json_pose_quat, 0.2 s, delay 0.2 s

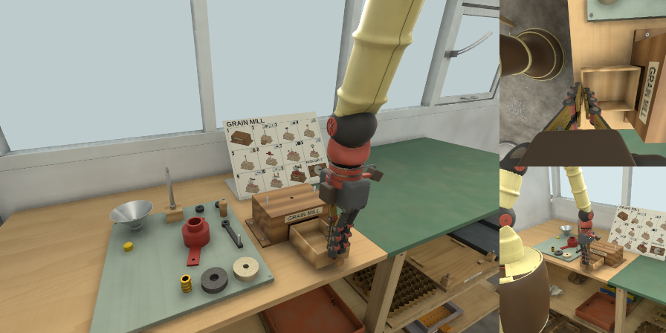R 412 -263 51, -1 0 -100, 93 -36 -1, 4. Base. Camera 231 163 428, 68 -63 -38, -69 -73 -2
{"arm": {"position": [0.412, -0.263, 0.051], "rotation": [0.004, -0.824, -0.566, 0.002], "gripper": 0.004}, "base": [0.000, 0.000, 0.000]}

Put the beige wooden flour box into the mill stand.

{"arm": {"position": [0.421, -0.267, 0.051], "rotation": [0.003, -0.824, -0.566, 0.002], "gripper": 0.000}}
